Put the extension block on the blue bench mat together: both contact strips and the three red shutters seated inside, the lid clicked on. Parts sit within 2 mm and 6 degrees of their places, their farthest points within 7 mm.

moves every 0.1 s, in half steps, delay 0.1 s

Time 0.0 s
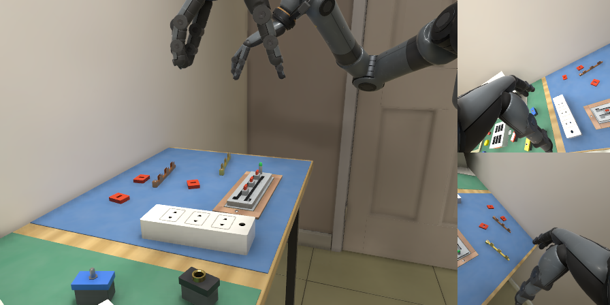C518 R521513474499600499400499509096t517487622i529606624m506607625r482607621e610518510 L501500362500600499600500491096t517513622i529394623m506393625r482393621e566494290

hold
Lm500502500
Lm500519499r501511501
Lm500544486r504542495
Li500501500m500556464r505563468
Lm500543457r504553450
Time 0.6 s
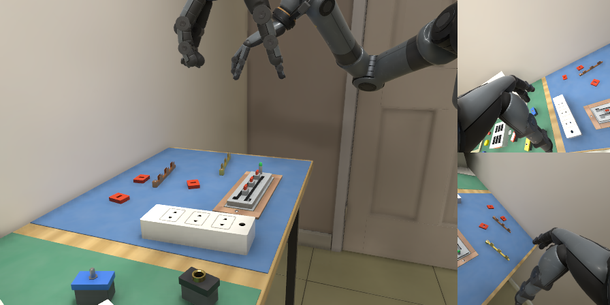C518 R521513474499600499400499509096t517487622i529606624m506607625r482607621e610518510 L501500362500600499600500491081t517513622i529394624m506436611r486434615e566494290

Lm500520468r501526456
hold
Lm500502493r500501493
Lm500500495r500500495
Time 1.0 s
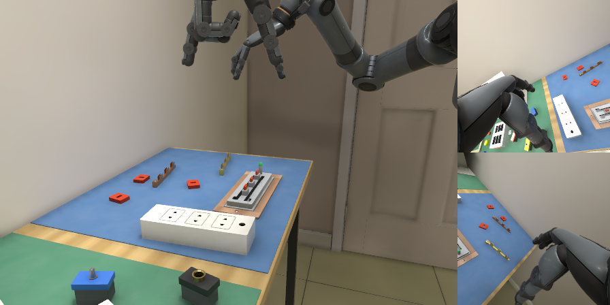C518 R521513474499600499400499509096t517487622i529606624m506607625r482607621e610518510 L501500362500600499600500491071t517513622i529395624m506456579r487460571e566494290

Lm500500496 B505500500
Lr500499497 B518500500
B534500500
B546500501
